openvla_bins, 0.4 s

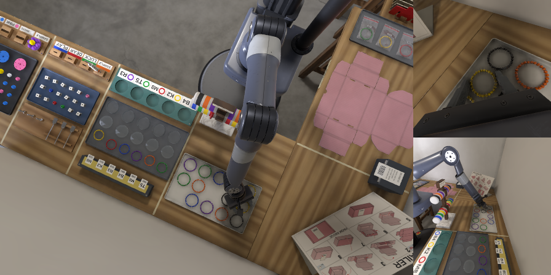R 161 308 1069, 28 63 72, -90 43 -2, 63. Base. Camera 1108, -1 -7 -100

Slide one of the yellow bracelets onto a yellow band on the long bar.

126 124 114 129 129 130 133 128 128 128
